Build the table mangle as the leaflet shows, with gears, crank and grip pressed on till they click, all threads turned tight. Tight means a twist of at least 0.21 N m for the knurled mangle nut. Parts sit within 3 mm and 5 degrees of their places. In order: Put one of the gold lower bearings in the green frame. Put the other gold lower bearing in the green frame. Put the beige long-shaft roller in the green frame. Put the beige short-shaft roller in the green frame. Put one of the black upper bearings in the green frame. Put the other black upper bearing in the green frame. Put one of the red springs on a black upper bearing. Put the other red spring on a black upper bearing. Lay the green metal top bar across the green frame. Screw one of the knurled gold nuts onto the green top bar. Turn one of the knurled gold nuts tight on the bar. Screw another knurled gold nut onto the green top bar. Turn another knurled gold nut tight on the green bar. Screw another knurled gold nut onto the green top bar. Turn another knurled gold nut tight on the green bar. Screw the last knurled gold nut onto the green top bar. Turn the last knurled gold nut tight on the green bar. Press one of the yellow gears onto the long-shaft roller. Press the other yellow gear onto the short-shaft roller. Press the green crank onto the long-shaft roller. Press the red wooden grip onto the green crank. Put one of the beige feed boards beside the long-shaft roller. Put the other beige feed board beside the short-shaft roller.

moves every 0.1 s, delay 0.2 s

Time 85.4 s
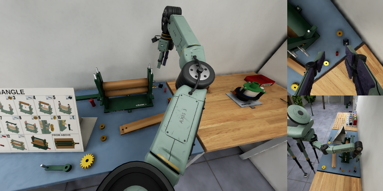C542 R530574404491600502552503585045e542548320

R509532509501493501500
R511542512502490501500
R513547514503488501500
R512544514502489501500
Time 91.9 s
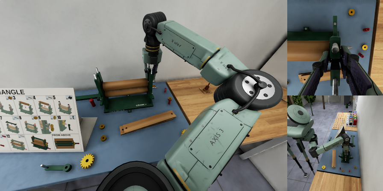C542 R511576375498599513599500516024e563543298

hold
hold
hold
hold
hold
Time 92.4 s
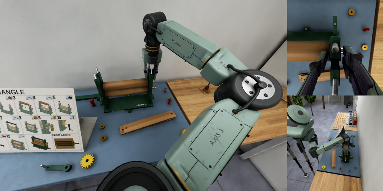C542 R511576375498599513599500516040e563543298

hold
hold
hold
hold
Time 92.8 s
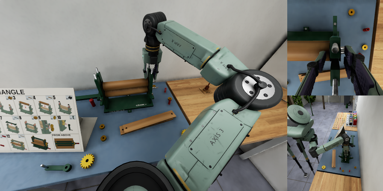C542 R511576375498599513599500516040e563543298

hold
hold
hold
hold
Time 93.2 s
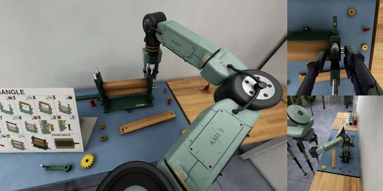C542 R511576375498599513599500516040e563543298

R500492500
R500482500
R499467500
R501459500
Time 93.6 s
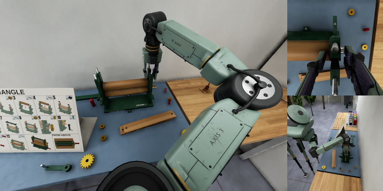C542 R511574375498599513599500516040e562541298

R506460502500498499500
R512469504499495499494
R524489506499490498500
R534509508499485498500
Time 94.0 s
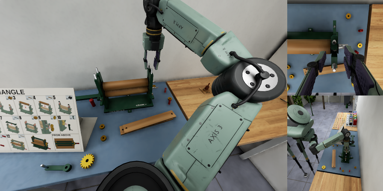C542 R513557375498599513598499519040e557534298

R533525514498483498500
R527535521498482497500
R522540525498482497500
R521543525498482497500
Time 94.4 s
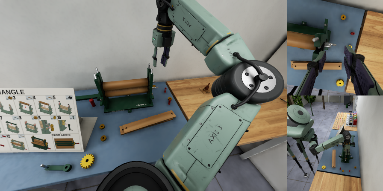C542 R526563380498600509592498540040e560541300

R521546523497481498500
R522547520497481498500
R523546517497482498500
R523544515497483499500
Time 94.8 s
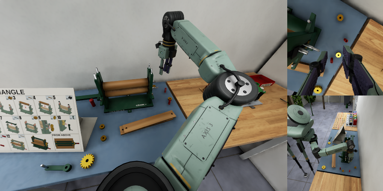C542 R535582390499600504577498564034e560552306

R517533511498487499500
R510521507499491499500
R505509503
R501503501
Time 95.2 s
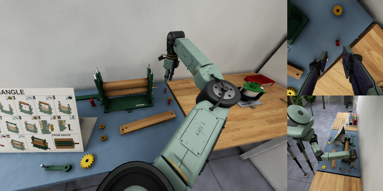C542 R544598396500600500560500580034e560559310

hold
hold
R500507500500499500500
R500516500500498500500
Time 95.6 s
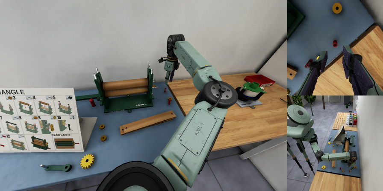C542 R545600396500600500558500581034e560560310

R500526500500498501500
R499532501
R499526501
R499515500501500500476
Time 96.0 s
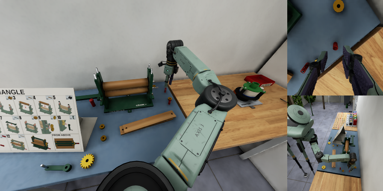C542 R544611397500600500556500583034e562565309

R500506499501501500500
R501502500500502500500
hold
hold
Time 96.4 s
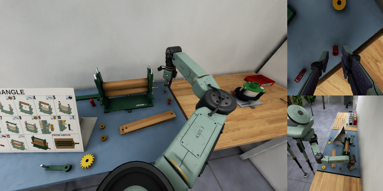C542 R544615397500600500557500582021e563567309

hold
R500499500500500500494
hold
R499500500
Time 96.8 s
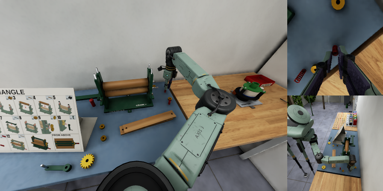C542 R544615397500600500558500582013e563567309

R499500500500500500504
R500500500
hold
R500498500
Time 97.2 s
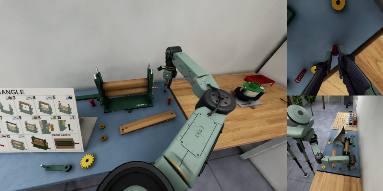C542 R544615397500600500558500582013e563567309

R500496500
R499491499500501500500
R496486498500502500500
R490479494500505500500
R484472491500508500500
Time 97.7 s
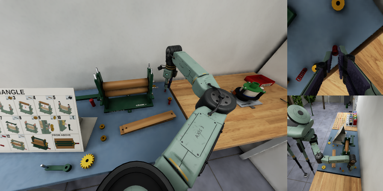C542 R544612396500600500559500581013e562565309

R482471489500509500500
R480472489499510500500
R485481491499508500500e497483497
R490488494500505500500e498484496
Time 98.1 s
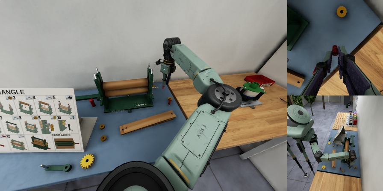C542 R537600392500600501568499573013e562558308

R496494497e499491497
hold
hold
hold
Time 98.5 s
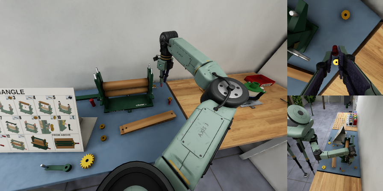C542 R533595390500600501573499569013e561554306

B500499500
B500494500
B500485500
B500477500
B500475500
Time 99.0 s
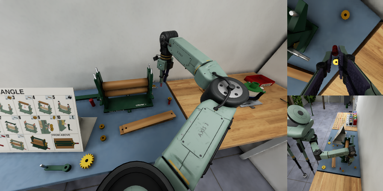C542 R533595390500600501572499569013e563554307

B499479500
B499488500
hold
hold
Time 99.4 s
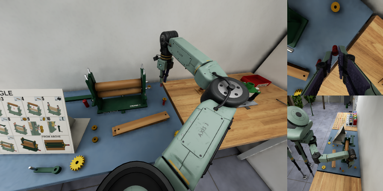C542 R533595390500600500572500569013e561554306

hold
hold
hold
hold
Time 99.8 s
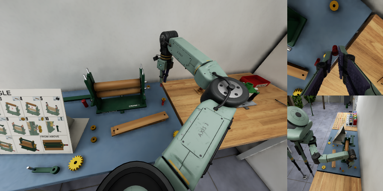C542 R533595390500600501572499569013e561554306

hold
B500494500
B500485500
B500476500
B500473500
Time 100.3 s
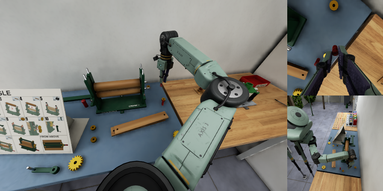C542 R533595390500600501572499569013e563554307

B500476500
B500485500
hold
hold
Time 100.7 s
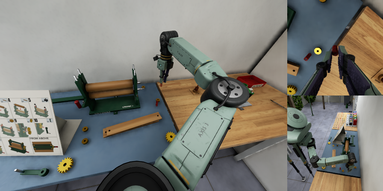C542 R533595390500600500572500569013e561554306

hold
hold
hold
hold
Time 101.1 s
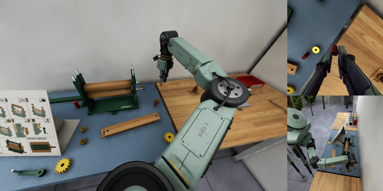C542 R533595390500600501572499569013e561554307

hold
B500501500
B500507500
B500516500
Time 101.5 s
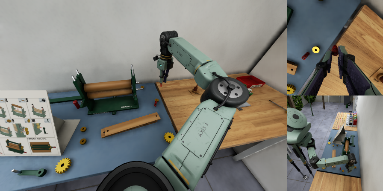C542 R533595390500600501572500569013e561554306

B500525500
B500531500
B500534500
B501534499
